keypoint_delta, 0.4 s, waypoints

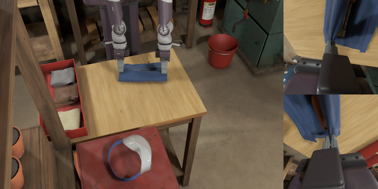R -136 1025 1123, -2 97 -25, -5 -25 -97, 7. L 87 1025 1103, -1 96 -27, 5 27 96, 2. Base. Camera 1874, -2 74 68, 100 3 0

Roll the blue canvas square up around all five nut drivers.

R499502503503503517502501500 L500502503501505524499498491 B500500500
